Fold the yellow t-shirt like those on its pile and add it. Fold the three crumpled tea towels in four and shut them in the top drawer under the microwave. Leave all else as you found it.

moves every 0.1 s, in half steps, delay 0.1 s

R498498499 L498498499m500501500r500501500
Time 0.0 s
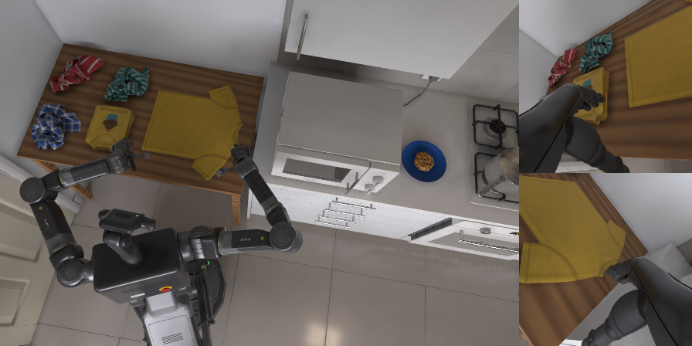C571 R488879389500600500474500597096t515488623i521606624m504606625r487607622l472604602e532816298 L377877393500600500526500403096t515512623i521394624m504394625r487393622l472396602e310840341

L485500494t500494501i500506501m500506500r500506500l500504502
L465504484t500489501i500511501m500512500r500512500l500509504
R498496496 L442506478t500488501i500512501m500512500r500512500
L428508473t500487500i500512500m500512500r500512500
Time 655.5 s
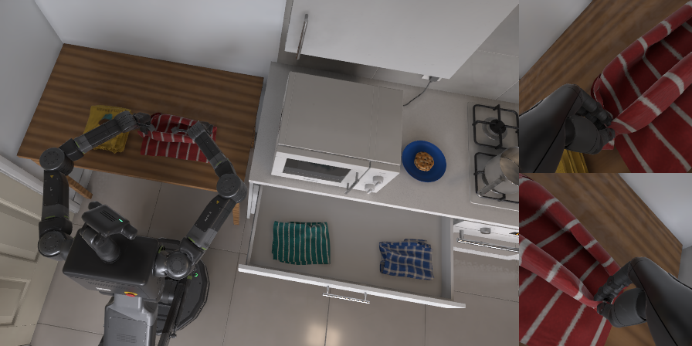C571 R446904429499599483506517598000t512538624i523548625m505555626r490543556l478542551e486837346 L382904436496599484477483404000t515460624i521447626m503448626r487453622l472451609e313853373

R505458506520500500500 L506460512518500493500
R507456510522500501500 L508458513519500494500
R509456511523500502500 L507454518520498493500e494484498
R509454511524500500500 L509454519523500492500e492484497
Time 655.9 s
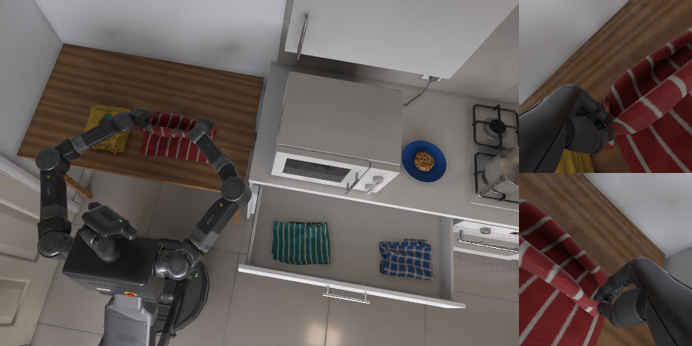C571 R447896431498600497506503600000t512539624i523548625m505555626r490543556l478542551e490834342 L383897440501600496476497403000t515460624i521447626m503448626r487453622l472451609e311851373

R509452514524500500500 L509452521524500490500
R511452518524502500500 L511452523524500490500
R512450524524502500500e508488489 L510450527523498492500
R513446529524502500500 L512446531523498492500
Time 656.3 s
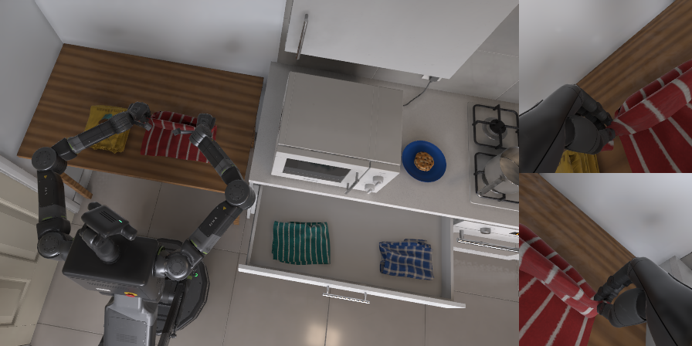C571 R449887435498599514507486599000t512539624i523548625m505555626r490543556l478542551e493832339 L385887445507599513477514404000t515460624i521447626m503448626r487453622l472451609e309848372

R515446533523500502500 L512444534521498491500
R516442536523500502500 L514442538523500492500e518484503
R518448540524502500500 L516448539523500492500
R515456543524502500500 L515456541523498492500
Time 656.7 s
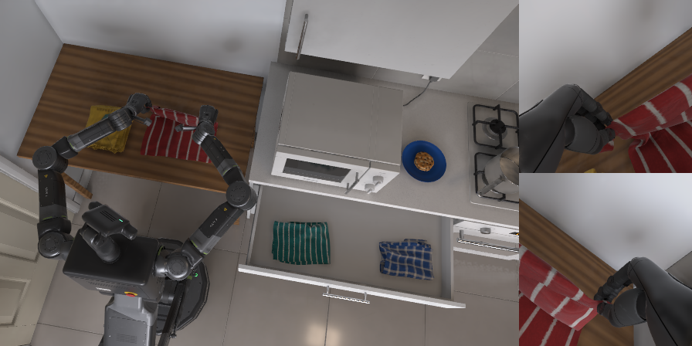C571 R453876443497595530508470595000t512539624i523548625m505555626r490543556l478542551e494830337 L388876453512595528479530407000t515461624i521447626m503448626r487453622l472451609e311846373

R517470547524502500500 L515470543523498492500
R518480550524502500500 L516482549523498492500
R518490553523502502500 L517492552521498491500
R519496556522502501500 L518496557519498491500
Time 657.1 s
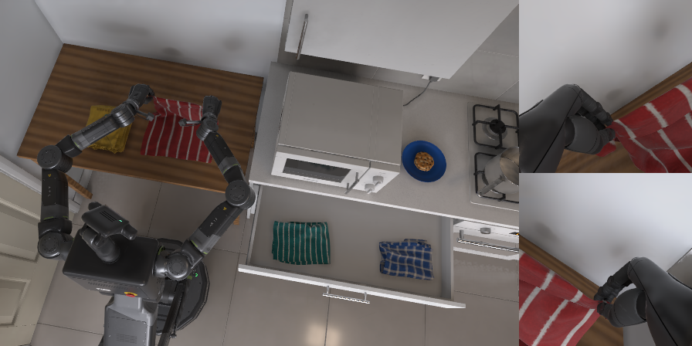C571 R456869453497589546509455589000t512539624i523549625m505555626r490543556l478542551e493832339 L392869463517589543482546413000t515461624i521447626m503448626r487453622l472451609e316847374

R519498559520502503500e472528529 L518498560519498491500
R518500560520502503500 L518498560519498491500
R514500555519500501500 L514500555518498493500
R511504550517500500500 L508504550516500495500
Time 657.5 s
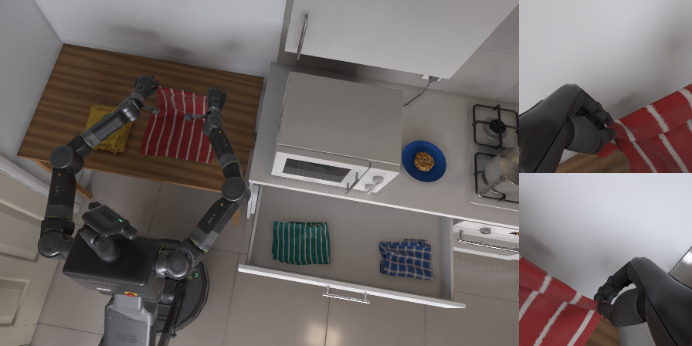C571 R460869466496581558511443581000t512539624i523549625m505555626r490543556l478542551e488838344 L396869476521581554486557419000t515461624i521447626m503448626r487453622l472451609e326850375

R507516545513502499500 L505518544514500495500
R505534541510502500500 L503534540510498497500
R502544531507502500500 L504544532507498498500
R502546521507502500500 L502546521507498498500
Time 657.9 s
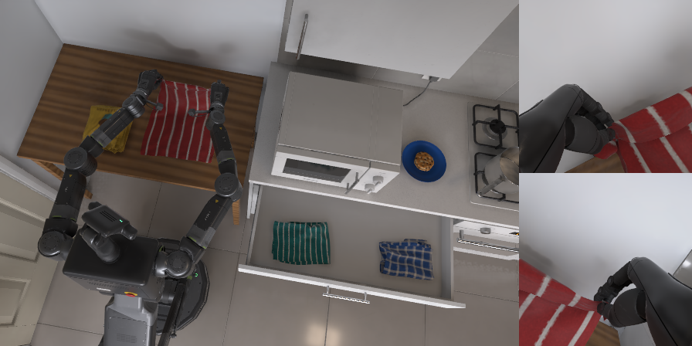C571 R462873477496576565511436576000t512539624i523549625m505555626r490543556l478542551e480846350 L398873487523576561489564424000t515461624i521447626m503448626r487453622l472451609e338854375

R501544508 L500546507
R499542502 L498542499
R500538500 L497538498
R498538499 L498538496
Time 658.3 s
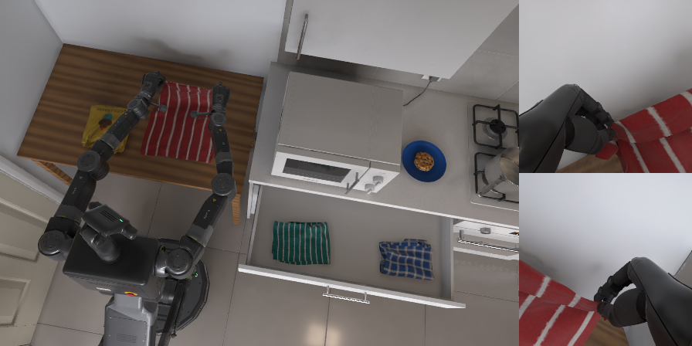C571 R463883480496574567512434574000t512539624i523549625m505555626r490543556l478542551e476856352 L399883490523574563490566426000t515461624i521447626m503448626r487453622l472451609e347859373

R498534499 L499536494
R498530496 L498530493
R498516496 L496514492502500501500
hold
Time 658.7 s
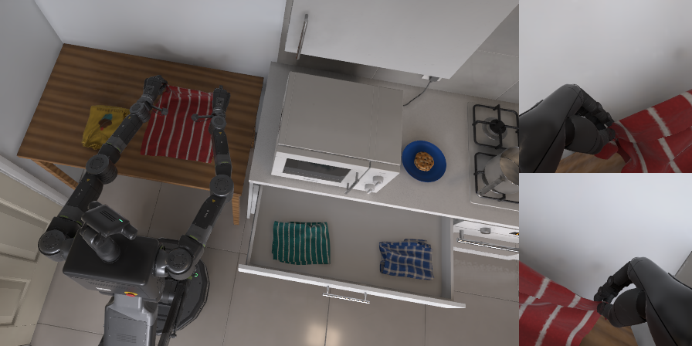C571 R463891481496574567512433574000t512539624i523549625m505555626r490543556l478542551e474862353 L399891491524574563490567426000t515461624i521447626m503448626r487453622l472451609e355862370

hold
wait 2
R498498496
hold
R497500490498500499500 L494500491497500500500
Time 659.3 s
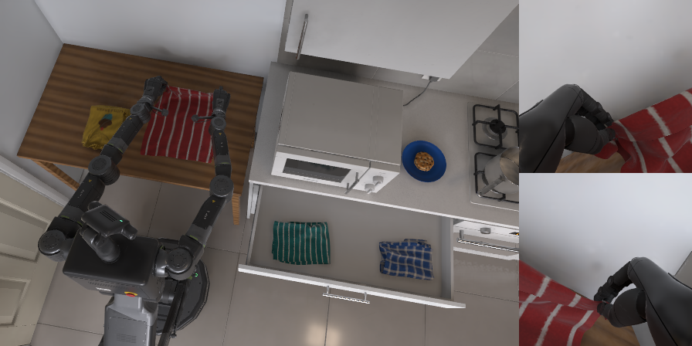C571 R463892481496574567512433574000t512539624i523549625m505555626r490543556l478542551e474863353 L399892491523574564489567426000t515461624i521447626m503448626r487453622l472451609e356862370

R495504484496498499500 L493506482494502501500
R495510476490498500500 L490512473492502501500
R493514472489498502500 L488514466489502502500
R491512469487498501500 L492514464489502502500
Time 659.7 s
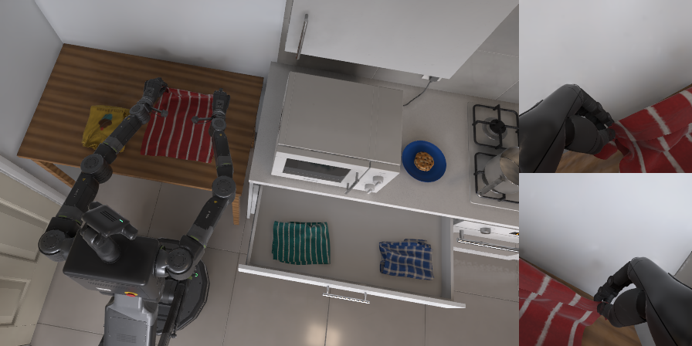C571 R463893478496576565512436576000t512539624i523549625m505555626r490543556l478542551e477862352 L398893489523576561488564424000t515461624i521447626m503448626r487453622l472451609e345865372

R492514464487500501500 L493514462488502503500
R489512460486500499500 L492512460485502504500
R486512458483498500500 L491510459484502505500
R486508458481498499500 L487508456484502505500
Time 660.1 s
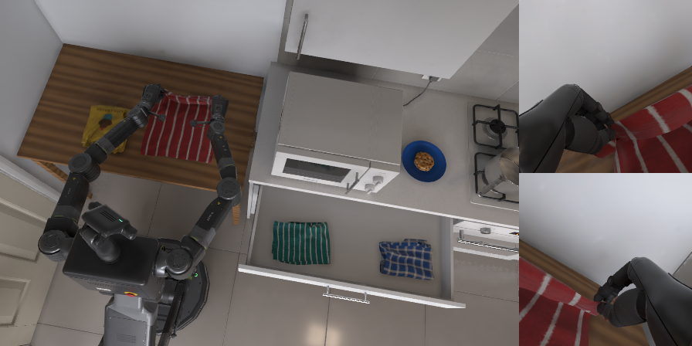C571 R461897471495582557512443582000t512539624i523549625m505555626r490543556l478542551e483859349 L397897481521582553486557419000t515461624i521447626m503448626r487453622l472451609e334866373

R485508457481498499500 L486508455482502507500
R483508453480498497500e513464492 L485506452480502507500e466484502
R481506451480498497500 L485506452480502507500e469482502
R479504450478498499500 L484504451480502507500e470484500
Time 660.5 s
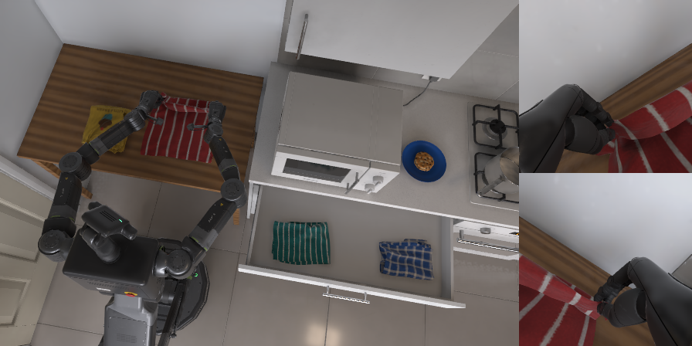C571 R458900462496589546510455589000t512539624i523549625m505555626r490543556l478542551e487852346 L394900472518589542483545412000t515460624i521447626m503448626r487453622l472451609e325865374

R479504450477498498500 L484504451479502509500e474486498
R479502450477498498500 L485502449479502509500e478484499
R478502452475498497500 L484502451479502509500
R479500455474498498500 L484500454477502508500
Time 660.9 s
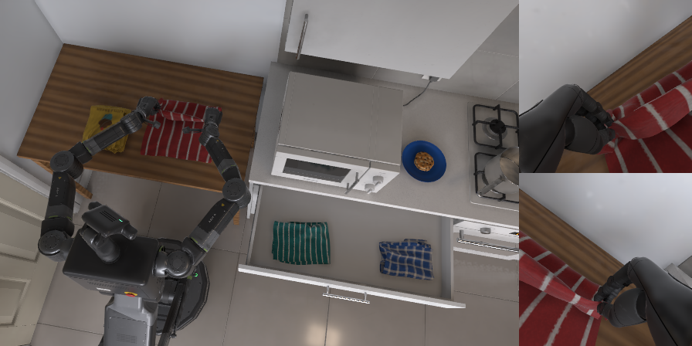C571 R454901452496595532508469595000t512539624i523549625m505555626r490543556l478542551e490846344 L391901462513595529480531407000t515460624i521447626m503448626r487453622l472451609e319861374

R479500455476498500500 L483500455477502508500
R480500456477498498500 L486502455479502509500
R482502457477498498500 L487502456479500509500
R481502461478500499500 L488502459480500507500
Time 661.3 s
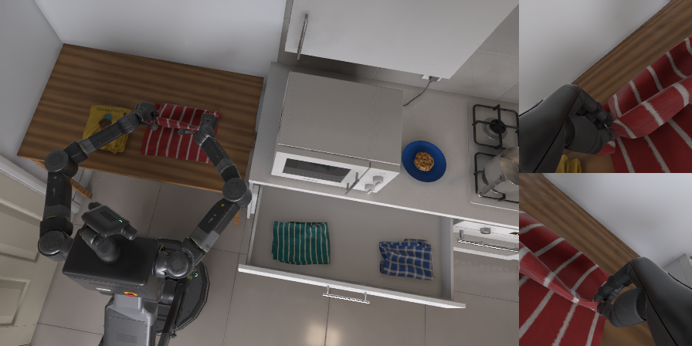C571 R451902442497599515507485599000t512539624i523549625m505555626r490543556l478542551e490842344 L388902452507599513477515404000t515460624i521447626m503448626r487453622l472451609e315859373

R483504463480500497500e491488506 L488504462480500507500
R484504464480500497500e489486505 L489504465482500507500
R485504467481498499500 L490504466484500508500
R487504471484500498500 L491504471485502507500
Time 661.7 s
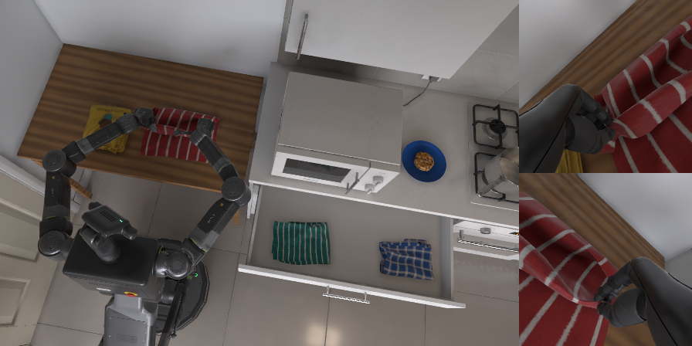C571 R447903434499600500507500600000t512539624i523549625m505555626r490543556l478542551e489839344 L385903444502600500477500403000t515460624i521447626m503448626r487453622l472451609e314858373

R490506473486500499500 L493506472485502507500
R493502482490500500500 L494502481490500503500
R497498490496500499500 L497498490496500502500
L498498496
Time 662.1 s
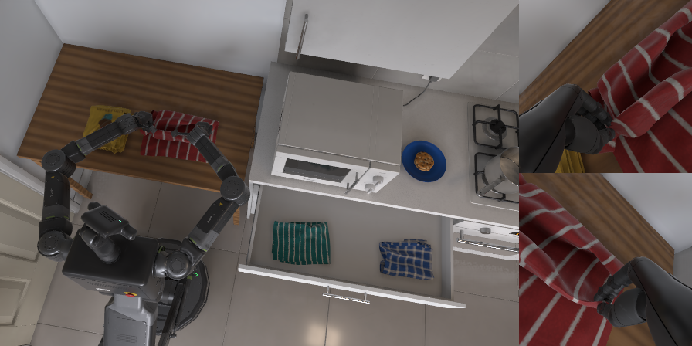C571 R445905429499600490506510599000t512539624i523549625m505555626r490543556l478542551e488839344 L384905438498600491476490403000t515460624i521447626m503448626r487453622l472451609e314857373

hold
hold
hold
R499500492496500499500 L499500492496500499500
R496500485492500501500 L496500485492500501500
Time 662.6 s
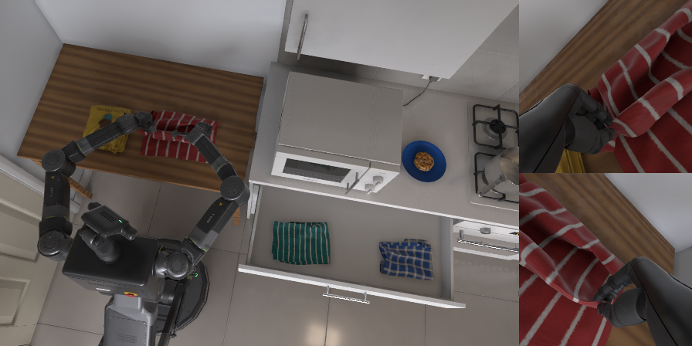C571 R445905428499599489507511599000t512539624i523549625m505555626r490543556l478542551e488838344 L384905438497599490477489403000t515460624i521447626m503448626r487453622l472451609e314857373

R494502478487500501500 L494502478488500503500
R493502472484500501500 L494502474488500503500
R491504471484500501500 L494504471485500504500
R492504470484500501500 L492504470482500504500e503494502
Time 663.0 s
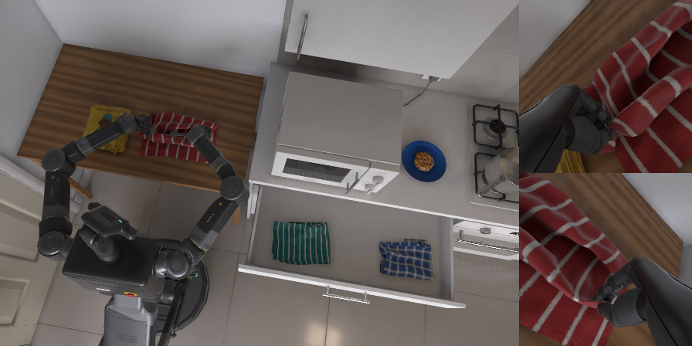C571 R444906424499598480506520598000t512539624i523549625m505555626r490543556l478542551e488838345 L383906433495598481477481405000t515460624i521447626m503448626r487453622l472451609e314857373

R493506465482500501500 L493506465482500504500
R493506462482500501500e495496504 L493506462482500504500
R492506464483500500500 L493506462485500504500
R492508467486500499500 L494508468485500504500
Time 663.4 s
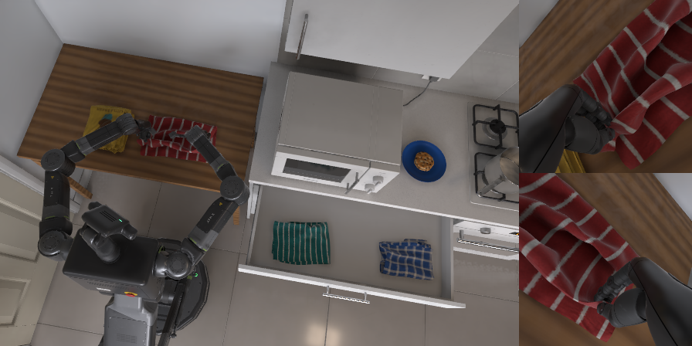C571 R443907416498595468506532595000t512539624i523548625m505555626r490543556l478542551e488839345 L381907426493595469478468408000t515460624i521447626m503447626r487453622l472451609e313856373

R497512478490500500500 L494514478
R498514489 L498514489
R500518497502500501500 L498518496503500500500
R498518499507498500500 L498518499506500499500
